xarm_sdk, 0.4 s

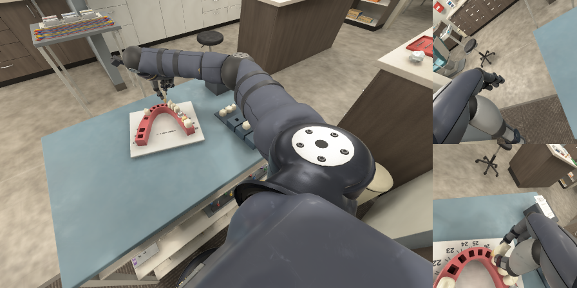R 657 -410 111, -1 0 -100, 36 -93 0, 7, tips 15 30 124, 16 59 126, 6 45 63, -10 42 56, -22 42 51. L 460 240 310, 0 0 -100, -100 0 0, 96, tips 15 12 123, 21 -106 124, 4 -106 125, -13 -107 122, -28 -104 102. Base. Head -52 52. Camera 97 -59 563, 38 -48 -79, -78 -62 0
right.set_servo_cartesian([657.2, -409.9, 110.6, -179.7, 0.5, 21.3])
right.set_gripper_position(63)
right.move_thumb(15.2, 29.6, 124.3)
right.move_index(15.6, 58.6, 125.9)
right.move_middle(6.3, 44.8, 62.6)
right.move_ring(-9.7, 42.2, 56.0)
right.move_little(-21.9, 41.9, 50.8)
left.set_servo_cartesian([460.3, 239.8, 310.4, -180.0, 0.0, -90.0])
left.set_gripper_position(850)
left.move_thumb(15.1, 12.0, 123.1)
left.move_index(21.1, -105.7, 124.2)
left.move_middle(4.0, -106.2, 125.3)
left.move_ring(-12.5, -106.9, 121.5)
left.move_little(-28.1, -104.4, 102.2)
base.move(0.0, 0.0, 0.0)
head.move(-51.6, 51.9)

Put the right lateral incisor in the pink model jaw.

right.set_servo_cartesian([657.4, -410.3, 100.2, -179.9, 0.1, 21.7])
right.set_gripper_position(0)
right.move_thumb(16.1, 40.4, 122.1)
right.move_index(17.1, 48.6, 122.7)
right.move_middle(6.2, 44.8, 62.8)
right.move_ring(-9.8, 42.0, 56.2)
right.move_little(-21.6, 41.8, 51.0)
left.set_servo_cartesian([460.1, 239.7, 310.5, -180.0, 0.0, -90.0])
base.move(0.1, 0.0, 0.0)
